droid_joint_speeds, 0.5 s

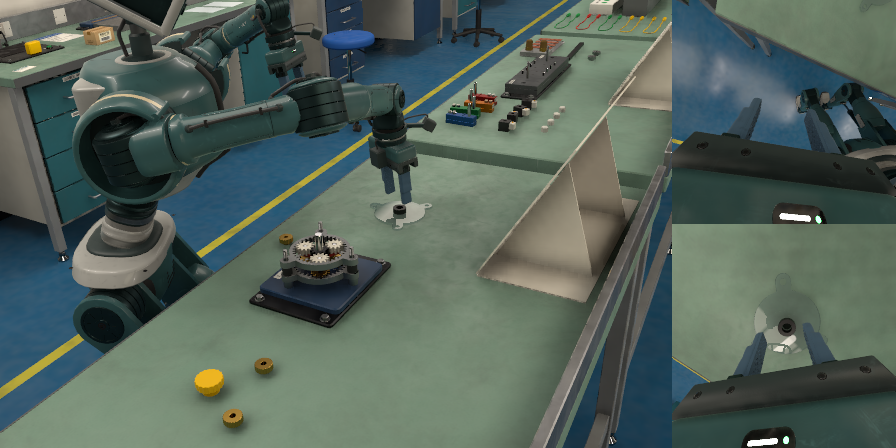R joints 101 1 -110 76 -78 69 42, 490 65 49, 10 6 -99, 50 -87 0, 52. L joints 140 97 -108 141 -73 103 27, 272 326 186, 19 -8 -98, -36 -93 0, 61. Torso joints 355. Base. Camera 427 -1245 669, -5 88 -46, 100 2 -6

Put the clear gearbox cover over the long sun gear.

[-0.06, 0.01, -0.05, 0.01, -0.07, -0.07, 0.01, 0.63, 0.00, 0.00, 0.00, 0.00, 0.00, 0.00, 0.00, 0.44, 0.000, 0.000, 0.000, 0.000]
